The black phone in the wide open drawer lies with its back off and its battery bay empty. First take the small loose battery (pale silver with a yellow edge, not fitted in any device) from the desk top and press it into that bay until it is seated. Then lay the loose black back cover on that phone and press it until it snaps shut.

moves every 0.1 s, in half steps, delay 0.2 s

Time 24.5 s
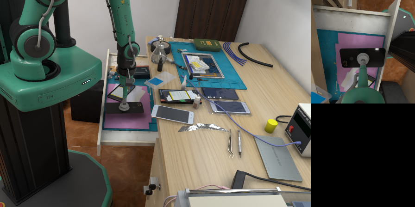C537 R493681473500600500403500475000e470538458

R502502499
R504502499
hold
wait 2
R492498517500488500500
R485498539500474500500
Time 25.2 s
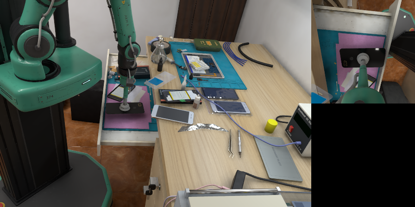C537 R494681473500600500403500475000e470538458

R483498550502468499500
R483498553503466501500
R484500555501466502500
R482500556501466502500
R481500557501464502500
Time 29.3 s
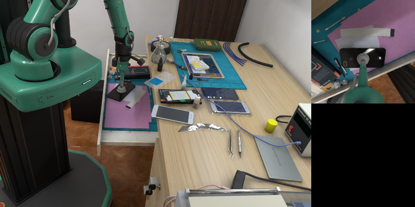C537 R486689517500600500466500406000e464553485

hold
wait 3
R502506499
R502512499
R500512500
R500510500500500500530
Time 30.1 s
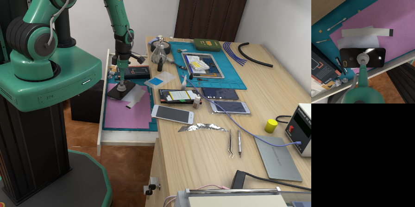C537 R486688517500600500466500406000e463551484

hold
hold
hold
hold
hold
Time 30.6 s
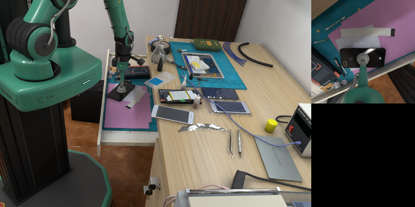C537 R486690518500600500466500406040e464553485

R499482496503500498500
R499464496507500496500
R499454498513500491500
R499446498522500485500
R497444495526500482500
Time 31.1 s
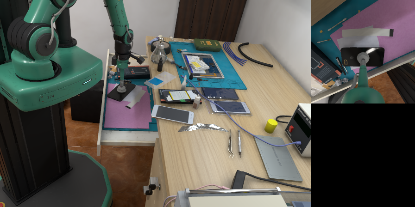C537 R486686518502600503466503406040e462549483

R496442493528500481500
R496444493526500482500
R496444491525500480500
R492446488526500482500
R491446487528500481500
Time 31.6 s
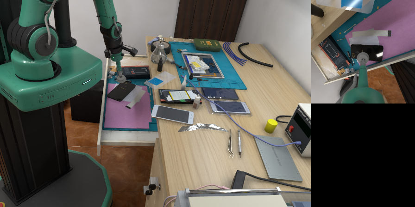C537 R486671517518595526469531410040e453535470

R490446485528500481500
R491450487525500483500
R493460490520500487500
R494474492513500491500
R497486495507500496500
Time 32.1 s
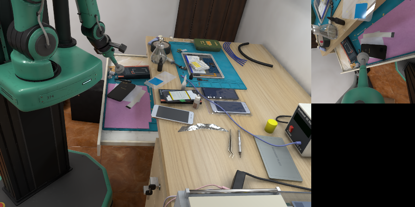C537 R483656513534581549476557422040e444527457

hold
hold
hold
hold
hold
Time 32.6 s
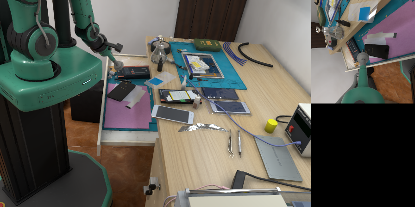C537 R483653512537576553479563425040e442526454

hold
hold
hold
hold
hold
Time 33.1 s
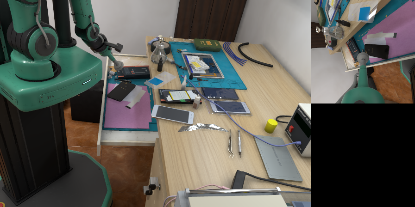C537 R483653512537576553479563425040e442526454

hold
R501498497
done
